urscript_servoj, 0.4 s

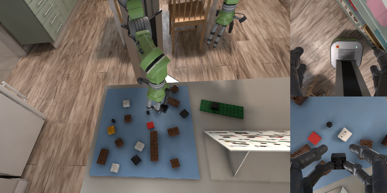R joints 33 -21 64 67 124 144 -14, 400 -401 967, 0 1 -100, -25 97 1, 39, tips 18 -28 146, 18 28 147, -18 17 145, -18 -18 145. L joints -15 -49 85 73 126 140 -129, 370 118 987, 0 0 -100, 0 -100 0, 126, tips 18 74 147, 18 -74 147, -18 -74 147, -18 74 147. Torso joints 814. Base. Camera 661 -641 1565, -47 31 -83, 70 70 -13
servoj([0.5698, -0.3641, 1.1217, 1.1708, 2.1564, 2.5070, -0.2381]) # right
rq_move(176) # right
set_thumb([0.018, -0.028, 0.146]) # right
set_index([0.018, 0.028, 0.147]) # right
set_middle([-0.018, 0.017, 0.145]) # right
set_ring([-0.018, -0.018, 0.145]) # right
servoj([-0.2675, -0.8568, 1.4755, 1.2824, 2.1984, 2.4453, -2.2461]) # left
rq_move(0) # left
set_thumb([0.018, 0.074, 0.147]) # left
set_index([0.018, -0.074, 0.147]) # left
set_middle([-0.018, -0.074, 0.147]) # left
set_ring([-0.018, 0.074, 0.147]) # left
set_torso([0.814])
set_base([0.000, 0.000, 0.0000])

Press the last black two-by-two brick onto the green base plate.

servoj([0.5691, -0.3659, 1.1234, 1.1716, 2.1550, 2.5077, -0.2387]) # right
set_thumb([0.018, -0.027, 0.147]) # right
set_middle([-0.018, 0.001, 0.138]) # right
set_ring([-0.018, -0.002, 0.138]) # right
servoj([-0.2666, -0.8591, 1.4753, 1.2853, 2.1994, 2.4448, -2.2465]) # left
set_base([0.010, -0.012, 0.1803])
